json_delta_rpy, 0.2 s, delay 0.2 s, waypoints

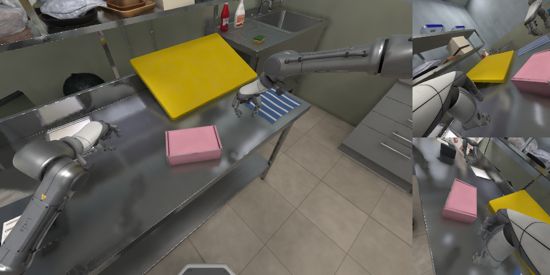R 690 -158 989, -2 -11 -99, 28 95 -11, 36, tips 14 25 134, 25 77 135, 7 77 135, -11 43 72. L 545 328 985, 41 -10 -91, -88 21 -42, 18, tips 15 -27 134, 16 -74 135, 7 -47 80, -10 -43 72. Base. Head 0 49. Camera 134 7 1479, 66 0 -75, 0 -100 0

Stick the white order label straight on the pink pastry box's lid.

{"right": {"position": {"x": -0.4, "y": -5.2, "z": -0.9}, "rotation": {"roll": 0.2, "pitch": 0.0, "yaw": 0.0}, "thumb": {"thumb_x": -0.1, "thumb_y": 0.6, "thumb_z": 0.0}, "index": {"index_x": 0.5, "index_y": 0.3, "index_z": 0.0}, "ring": {"ring_x": 0.0, "ring_y": 0.3, "ring_z": -0.6}}, "left": {"position": {"x": -0.4, "y": -4.9, "z": 1.9}, "rotation": {"roll": 0.2, "pitch": -0.1, "yaw": 0.0}, "thumb": {"thumb_x": -0.1, "thumb_y": 0.1, "thumb_z": 0.0}, "index": {"index_x": -0.2, "index_y": 0.0, "index_z": 0.0}, "middle": {"middle_x": -0.1, "middle_y": -0.1, "middle_z": 0.2}, "ring": {"ring_x": 0.0, "ring_y": 0.0, "ring_z": 0.1}}, "base": {"forward": 5.7, "left": -89.7, "turn_left": 8.5}, "head": {"pan": 0.1, "tilt": 0.0}}
